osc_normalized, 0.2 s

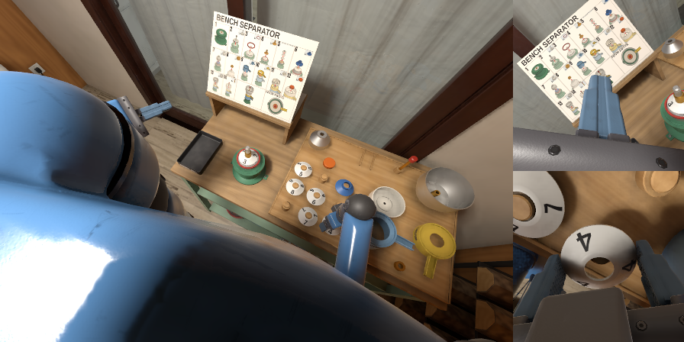R 359 -156 76, 0 0 -100, 70 -72 0, 77. L 323 410 453, 92 -33 -21, -39 -63 -67, 0. Base. Camera 86 28 852, 40 20 -90, 45 -89 0

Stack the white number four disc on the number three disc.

[0.031, 0.173, 0.172, 0.014, -0.033, 0.006, -0.56, 0.000, 0.000, 0.000, 0.000, 0.000, 0.000, 1.00, 0.000, 0.000, 0.000]
